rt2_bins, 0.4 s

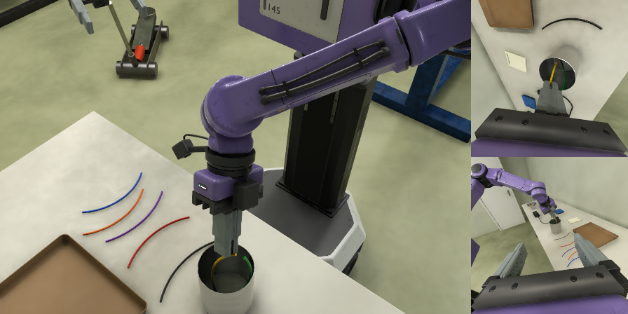R 439 -204 299, 34 91 -26, 94 -35 0, 94. L 619 208 152, 39 25 -89, -92 19 -35, 3. Camera 892 449 742, -53 -43 -74, -63 78 0

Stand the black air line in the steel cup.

0 128 128 128 128 128 128 0 128 128 127 129 127 128 196
